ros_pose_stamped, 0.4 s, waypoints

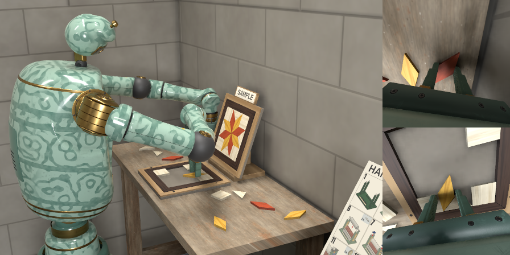R 463 -20 831, 0 0 -100, 0 100 0, 42. L 642 232 816, 0 0 -100, 97 -23 1, 34. Base. Camera -174 -1552 1512, 36 88 -30, 92 -39 -3
right_pose: {position: {x: 0.4629, y: -0.0199, z: 0.8314}, orientation: {x: 0.002, y: 1.000, z: -0.001, w: 0.001}}
right_gripper: {position: 0.0417}
left_pose: {position: {x: 0.6418, y: 0.2317, z: 0.8164}, orientation: {x: 0.784, y: 0.621, z: 0.001, w: 0.002}}
left_gripper: {position: 0.0337}
base: {forward: 0.0000, left: 0.0000, turn_left: 0.000}

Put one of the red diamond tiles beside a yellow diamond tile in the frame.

right_pose: {position: {x: 0.4644, y: -0.0226, z: 0.8389}, orientation: {x: 0.006, y: 1.000, z: -0.001, w: 0.001}}
left_pose: {position: {x: 0.6387, y: 0.2316, z: 0.8290}, orientation: {x: 0.785, y: 0.619, z: 0.001, w: 0.002}}
left_gripper: {position: 0.0000}
base: {forward: 0.0000, left: -0.0001, turn_left: 0.000}
